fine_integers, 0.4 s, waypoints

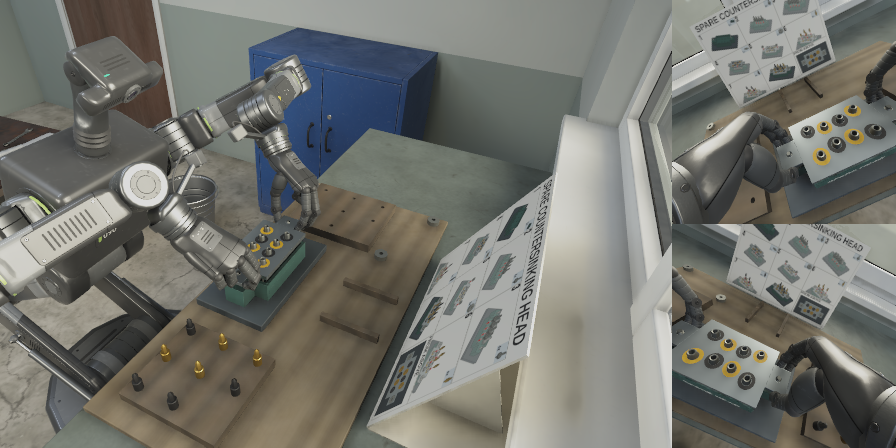R 505 -93 89, 0 28 -96, 100 -1 0, 35, tips 15 20 124, 24 70 126, 7 70 125, -10 42 56, -22 42 51. L 506 89 88, 0 -28 -96, -100 1 0, 35, tips 15 -21 124, 24 -70 125, 6 -70 125, -10 -43 56, -22 -42 51. Base. Camera 875 -550 633, -31 74 -60, 91 42 5
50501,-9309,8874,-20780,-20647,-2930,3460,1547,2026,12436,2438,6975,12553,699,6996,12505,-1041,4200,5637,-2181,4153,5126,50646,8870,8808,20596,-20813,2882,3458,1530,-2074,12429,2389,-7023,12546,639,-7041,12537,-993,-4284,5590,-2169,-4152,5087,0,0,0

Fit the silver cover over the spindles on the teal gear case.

50483,-9315,7459,-20762,-20646,-2914,1968,1720,4186,11930,2281,5791,12259,638,6022,12198,-1061,4225,5605,-2112,4064,5198,50613,8891,7443,20598,-20801,2870,1996,1711,-4303,11902,2253,-5890,12342,542,-6007,12216,-1006,-4311,5575,-2131,-4152,5083,1,-6,-2
